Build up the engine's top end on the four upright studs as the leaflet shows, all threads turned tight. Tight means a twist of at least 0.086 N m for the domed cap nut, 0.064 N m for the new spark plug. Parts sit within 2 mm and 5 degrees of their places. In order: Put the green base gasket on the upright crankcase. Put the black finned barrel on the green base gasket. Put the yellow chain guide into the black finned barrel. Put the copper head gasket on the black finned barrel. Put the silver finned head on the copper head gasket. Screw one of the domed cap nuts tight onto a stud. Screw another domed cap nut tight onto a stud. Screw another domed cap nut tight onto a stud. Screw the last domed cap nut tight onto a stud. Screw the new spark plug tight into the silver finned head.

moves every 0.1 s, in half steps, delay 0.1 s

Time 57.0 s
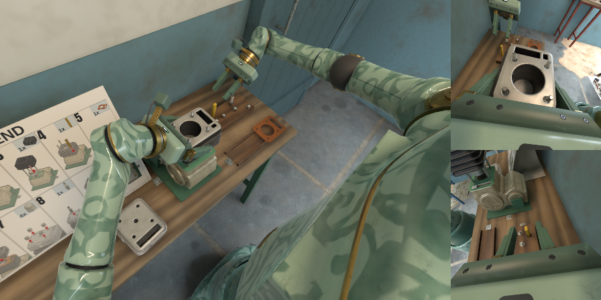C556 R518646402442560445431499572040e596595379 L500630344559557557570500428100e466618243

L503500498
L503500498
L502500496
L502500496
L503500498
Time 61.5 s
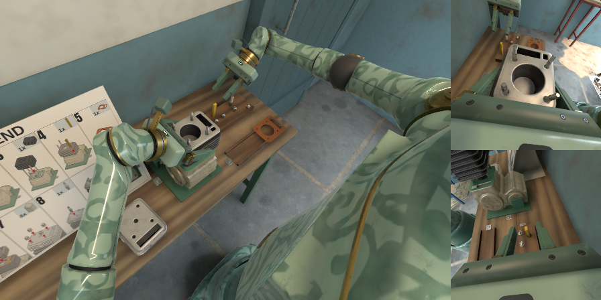C556 R517646402442560445431499572040e596595379 L500633344559557557570499428100e467619243

hold
hold
hold
hold
hold
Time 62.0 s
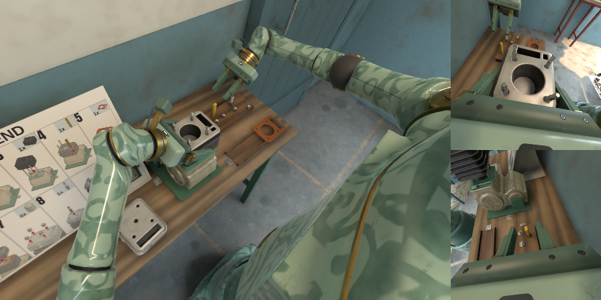C556 R517646402442560445431499572040e596595379 L500633344559557557570499428100e467619243

hold
hold
hold
hold
R499508494 L503502498
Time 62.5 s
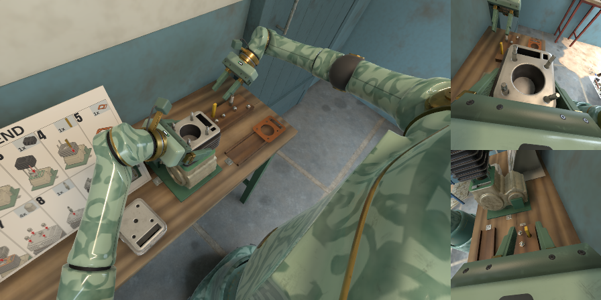C556 R517646402442560445431499572040e596595379 L500633344559557557570499428100e467619243

R496520486 L503510498
R490536480 L503520498
R487544478 L503524498
R487538482 L503520498
R494522490500500500500 L503512498
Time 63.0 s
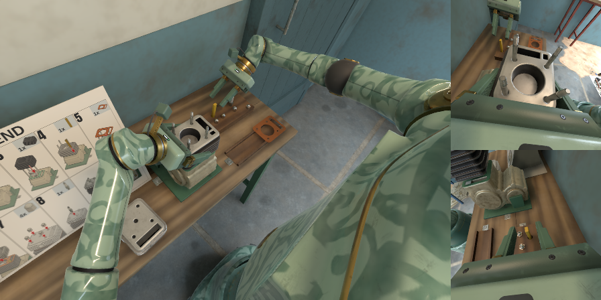C556 R515653399442560445431499572040e594598377 L500638344559557557570499428100e469620242

R499508494 L503504498
L503502498
hold
hold
hold
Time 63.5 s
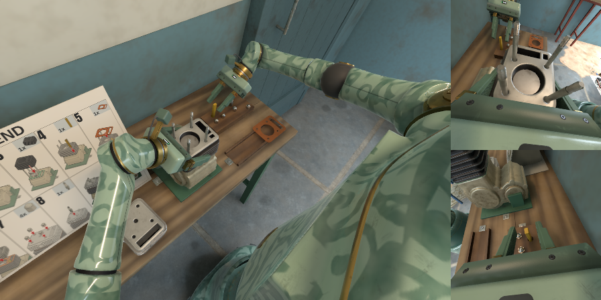C556 R514656397442560445431499572040e592599376 L500640344559557557570500428100e469621242

R502498499500500500460
hold
hold
hold
hold
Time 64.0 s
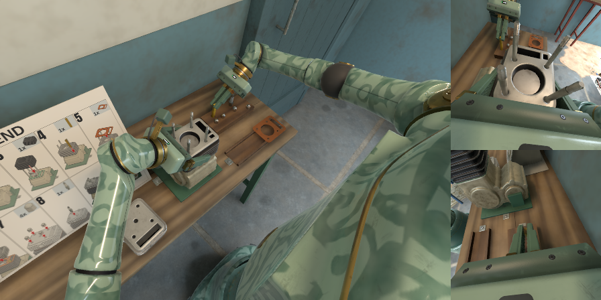C556 R514656398442560445431500572007e592599376 L500640344559557557570500428100e469621242

hold
L501494497502500499500
hold
hold
hold
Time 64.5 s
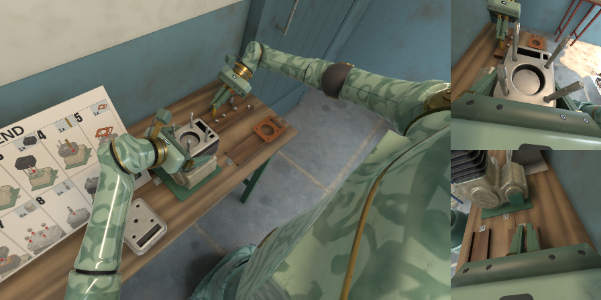C556 R514656398442560445431500572007e592599376 L500640344559557557570500428100e469621241

L501494497
hold
hold
hold
R502492499 L501498497500500500510
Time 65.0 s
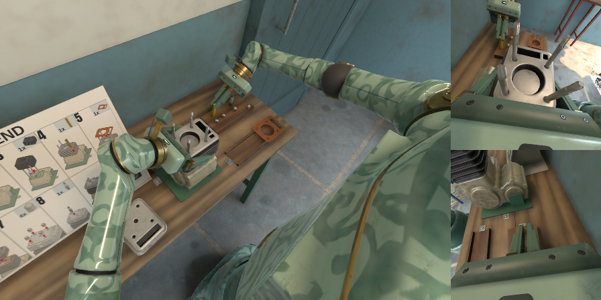C556 R514656398442560445431500572007e592599376 L500640344559557557570500428100e469621241

R502486499 L501498497500500500509
R500472500
R499460498
R499438494 L497496495
R500418488 L490486487498500501500
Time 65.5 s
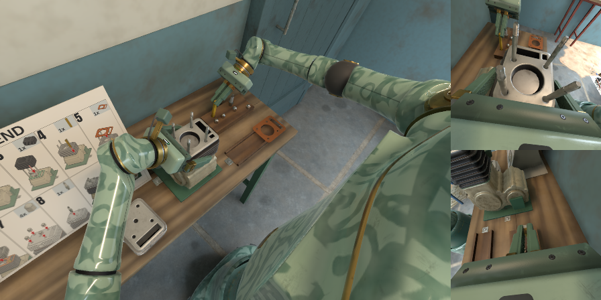C556 R514651397442560445431499572007e595598378 L501640344559557557570500428109e469621241

R499400475 L477468474
R498392462 L464454463498502504500
R497392448 L456450454493508509500
R496396435 L453454449489516513500
R496406419 L458470448482524520500
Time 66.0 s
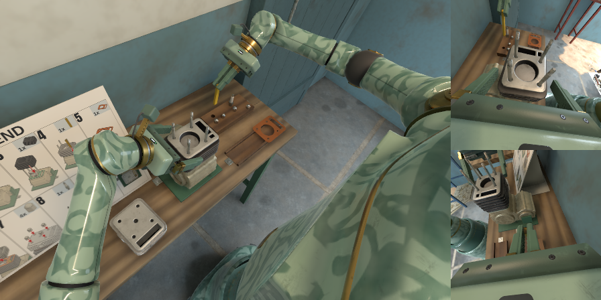C556 R514626390443561445431499572007e607591381 L493631336559560555568500427109e462616237

R496414407 L462488448477530528500
R493430399 L466502451477534535500
R494446392 L470510453478538537500
R492466386 L473514455479540538500
R493484390 L474518457482540541500e478448522
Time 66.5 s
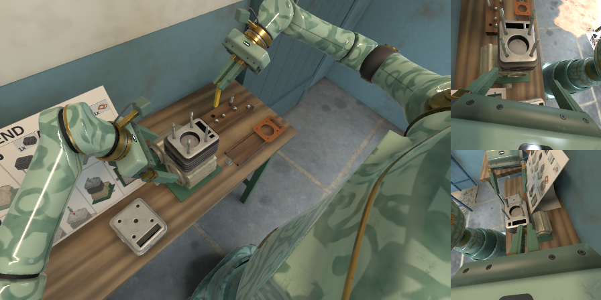C556 R513606366443561445431499572007e614588382 L484628323552581527546500411109e449598239

R495500410497500502500 L477522458487544540500
R498508434 L479528457491548540500
R498508462 L481540456496554540500
R499504482 L481552453499562540500
L477566451502572534500
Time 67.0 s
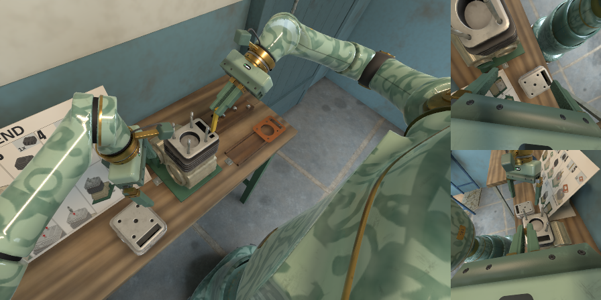C556 R511606345442560445431500572007e613591381 L477635312524597501505500400109e444586243

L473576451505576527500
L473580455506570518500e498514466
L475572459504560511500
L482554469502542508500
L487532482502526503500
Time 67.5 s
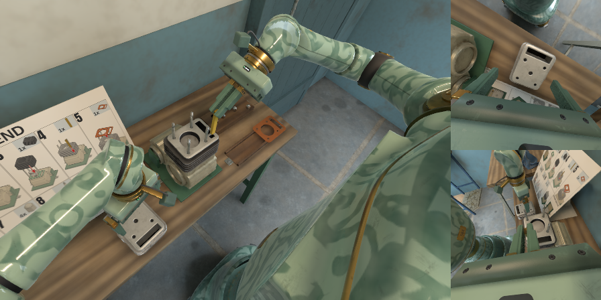C556 R511606345442560445431500572007e613592381 L471655300502600498445499416109e443586236

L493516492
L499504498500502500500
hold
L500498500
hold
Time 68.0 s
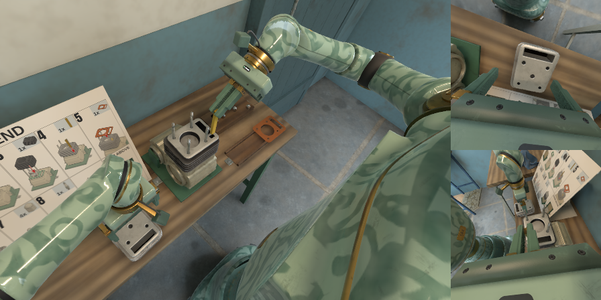C556 R511606345442560445431500572007e613592381 L469659297500600498436499424109e443587234

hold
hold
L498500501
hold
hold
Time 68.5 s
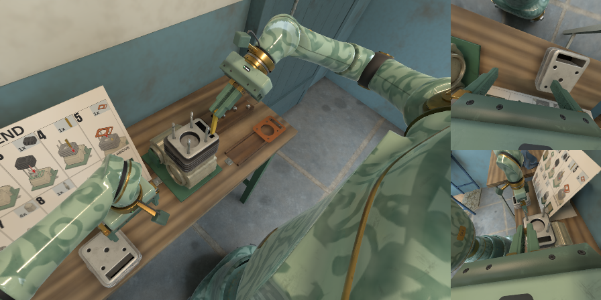C556 R511606345442560445431500572007e613592381 L469660297500600498436499423109e443587234

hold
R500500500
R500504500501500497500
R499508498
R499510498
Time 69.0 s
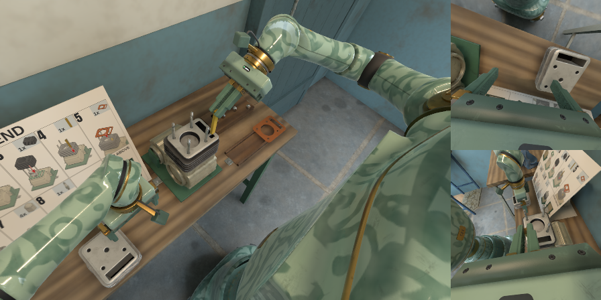C556 R511607345443560445431500572007e613592381 L468660297500600498436499423109e443587234

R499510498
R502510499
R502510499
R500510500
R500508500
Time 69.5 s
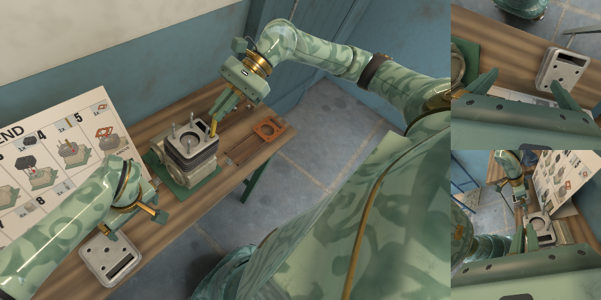C556 R511609345443561445431501572007e613593380 L468660297500600498436499423109e443587234

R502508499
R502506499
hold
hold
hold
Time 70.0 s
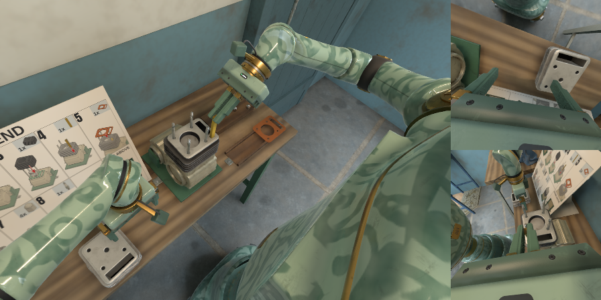C556 R511611345443561445431501572007e613593380 L468660297500600498436499423109e443587234

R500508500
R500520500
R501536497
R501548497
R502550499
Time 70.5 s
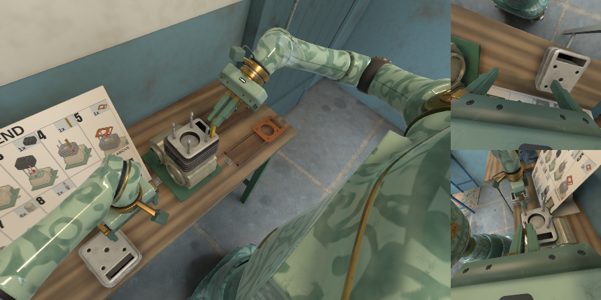C556 R511616345443561445431501572007e614595379 L468660297500600498436499423109e443587234

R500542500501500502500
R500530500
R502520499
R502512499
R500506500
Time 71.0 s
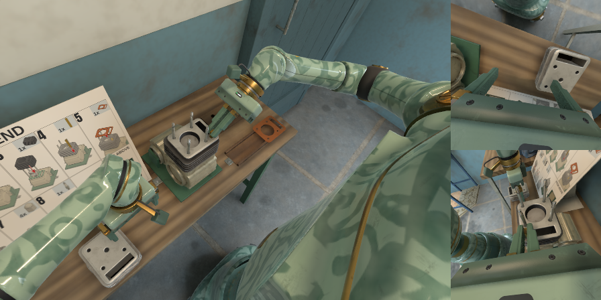C556 R511626344443560445431500572007e615599377 L468660297500600498436499423109e443587234

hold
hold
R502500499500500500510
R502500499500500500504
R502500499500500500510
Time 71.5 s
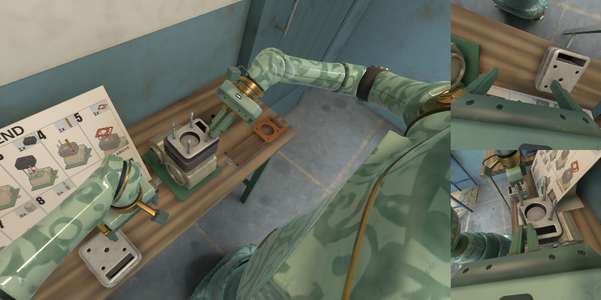C556 R511626345443561445431500572012e615599377 L468660297500600498436499423109e443587234

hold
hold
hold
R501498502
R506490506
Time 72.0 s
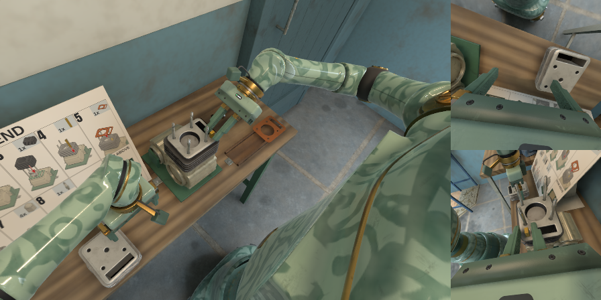C556 R511627345443561445431500572022e615599376 L468660297500600498436499423109e443587234

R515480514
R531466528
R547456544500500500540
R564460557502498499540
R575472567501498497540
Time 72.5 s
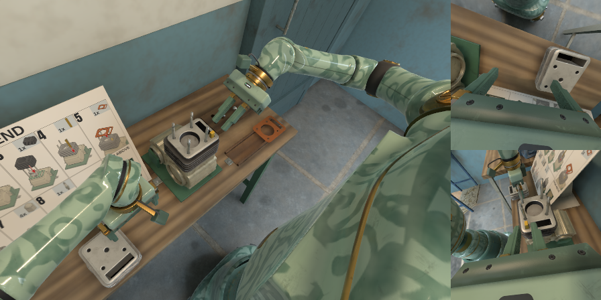C556 R517620351443561445431500572027e621594378 L468660297500600498436499423109e443587234

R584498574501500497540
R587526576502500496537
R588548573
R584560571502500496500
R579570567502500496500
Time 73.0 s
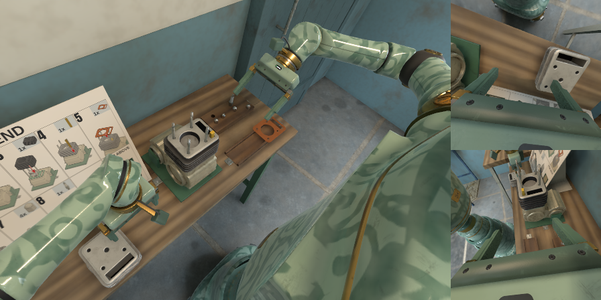C556 R538622369444563446430500572104e638583376 L468660297500600498436499423109e443587234

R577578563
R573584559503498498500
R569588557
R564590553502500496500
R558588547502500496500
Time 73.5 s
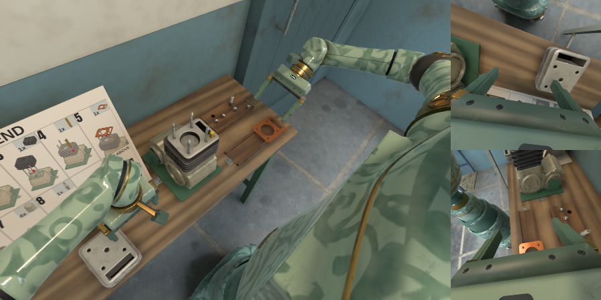C556 R558642386445564447430499571104e642583373 L468660297500600498436499423109e443587234

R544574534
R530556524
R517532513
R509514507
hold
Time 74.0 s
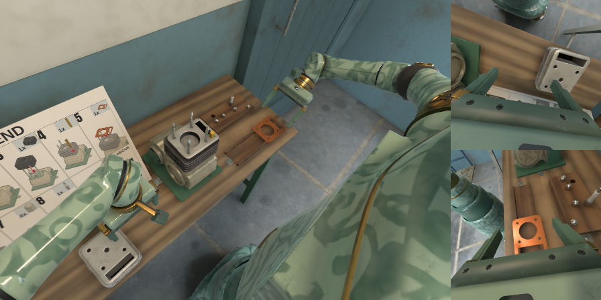C556 R569659395445565447430500572104e638590373 L468660298500600498436499423109e443587234

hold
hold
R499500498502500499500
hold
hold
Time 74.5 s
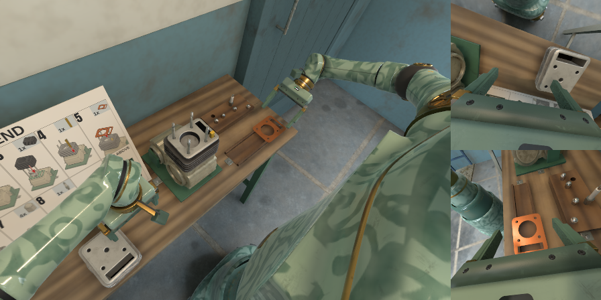C556 R569660395446566448430500572104e638590373 L468660297500600498436499423109e443587234

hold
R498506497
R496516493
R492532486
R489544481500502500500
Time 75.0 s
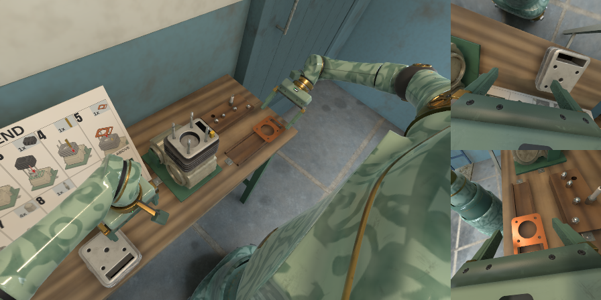C556 R568662395446566448430500572104e637591372 L468660297500600498436499423109e443587234

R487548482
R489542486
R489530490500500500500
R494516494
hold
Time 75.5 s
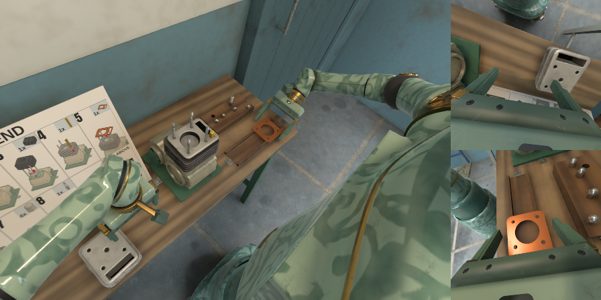C556 R565672391446566448431500572104e634598371 L468660297500600498436499423109e443587234

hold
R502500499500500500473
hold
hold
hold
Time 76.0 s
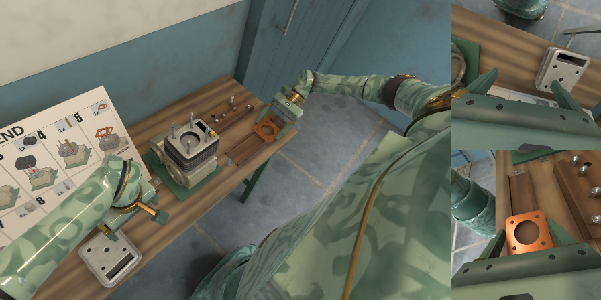C556 R565673390446566448431500572085e633598371 L468660297500600498436499423109e443587234

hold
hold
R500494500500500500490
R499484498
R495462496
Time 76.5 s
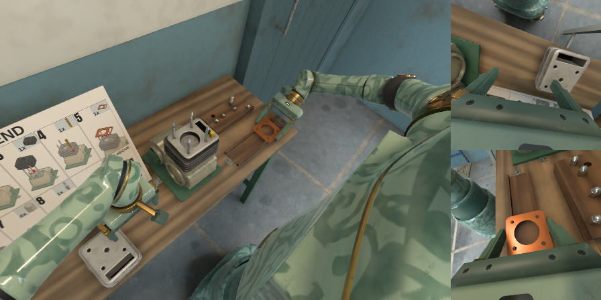C556 R565673390446566448431500572085e633598371 L468660297500600498436499423109e443587234

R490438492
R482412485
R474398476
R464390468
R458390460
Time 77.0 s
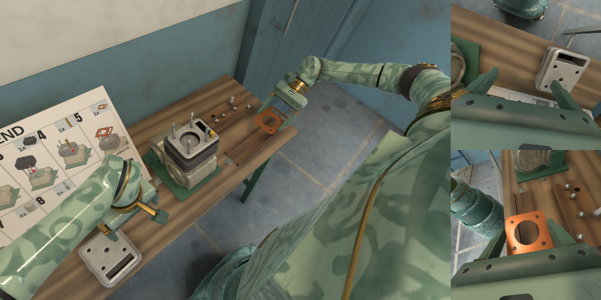C556 R561655387446566448431500572085e641588372 L468660297500600498436499423109e443587234

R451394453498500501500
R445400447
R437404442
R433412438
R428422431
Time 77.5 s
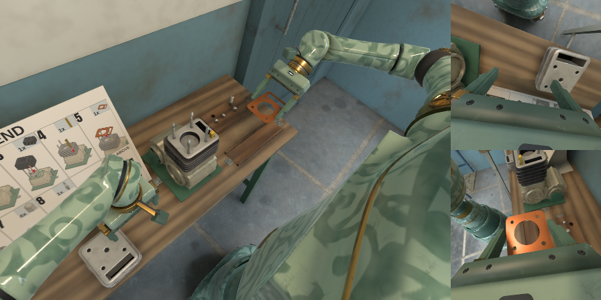C556 R548628375446566448431500572085e643580374 L468660297500600498436498423109e443587234

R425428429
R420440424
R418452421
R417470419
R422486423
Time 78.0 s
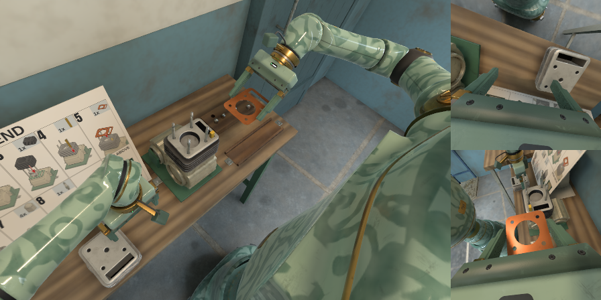C556 R528611355447567448430500572085e629586379 L468660297500600498436498423109e443587234

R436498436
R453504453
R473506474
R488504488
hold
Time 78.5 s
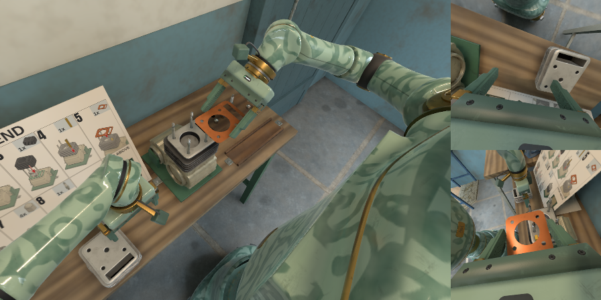C556 R513610341446566448431500572085e612593380 L468660297500600498436499423109e443587234

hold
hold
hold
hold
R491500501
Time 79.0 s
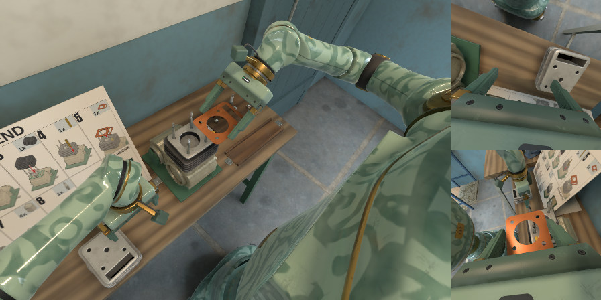C556 R512611341446566448431500572085e612593380 L468660297500600498436499423109e443587234

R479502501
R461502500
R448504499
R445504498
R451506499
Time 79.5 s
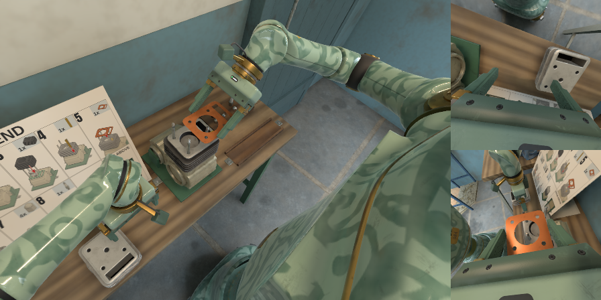C556 R505611341447566448430501572085e604594380 L468660297500600498436498423109e443587234

R466504502
R484504500
R496502500
hold
hold
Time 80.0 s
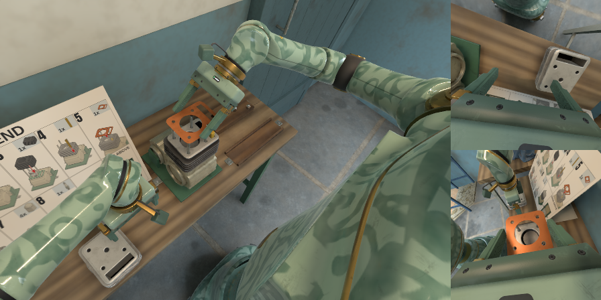C556 R497613341446566448431501572085e596595379 L468660297500600498436499423109e443587234

hold
R501502497
R501504497
R501506497501498502500
R502508499
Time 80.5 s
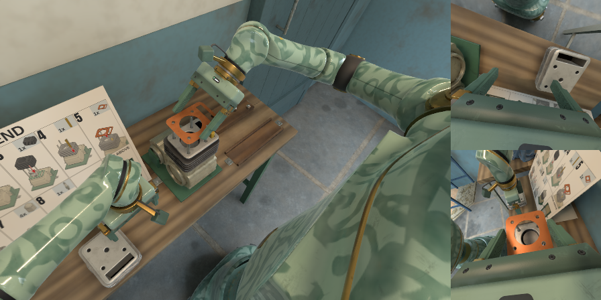C556 R497613341446566448431501572085e596595379 L468660297500600498436499423109e443587234

R502510499500500500500
R500510500
hold
R500502500
R502500499
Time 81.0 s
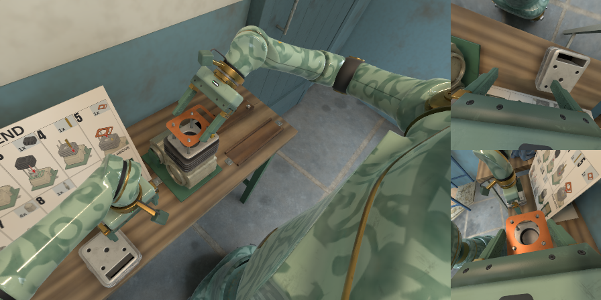C556 R497616341446566448430500572085e597596379 L468660297500600498436499423109e443587234

hold
hold
hold
hold
R500500500
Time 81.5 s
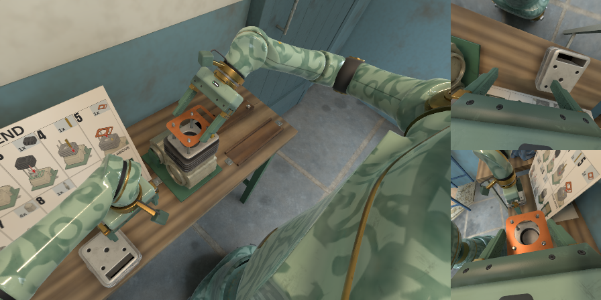C556 R497616341446566448430500572085e597596379 L468660297500600498436499423109e443587234

R500504500
R500506500
R500504500
R500502500
hold
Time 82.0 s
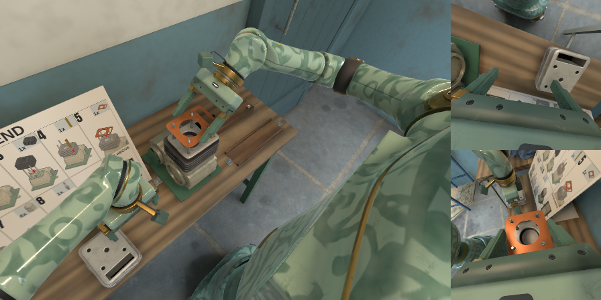C556 R497617341446566448430500572085e597597379 L468660297500600498436499423109e443587234

hold
R501500497
hold
hold
hold
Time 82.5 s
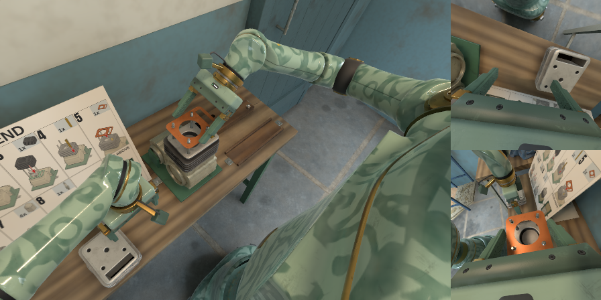C556 R497617341446566448430500572085e597597379 L468660297500600498436499423109e443587234

R501500502
R501504502
R502506499
R501506497
hold
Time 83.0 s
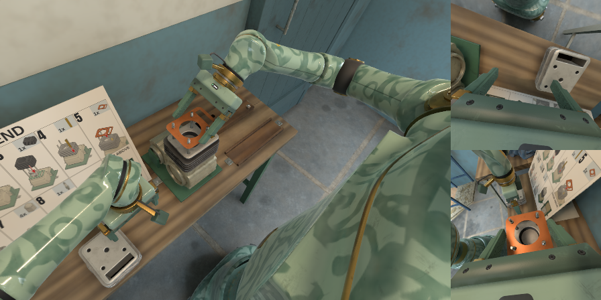C556 R497618341446566448430500572085e597597378 L468660297500600498436499423109e443587234

R500500500
hold
hold
R502506499
R502516499
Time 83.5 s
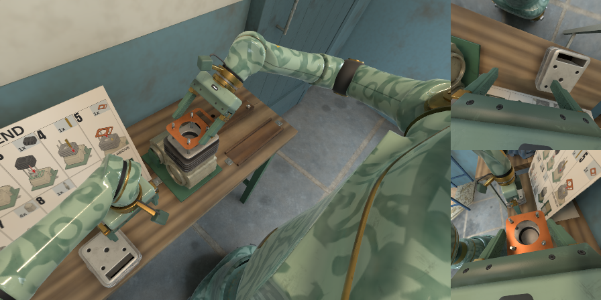C556 R497618341446566448430500572085e597597378 L468660297500600498436499423109e443587234

R502526499
R502532499
R502530499
R500522500
R500512500
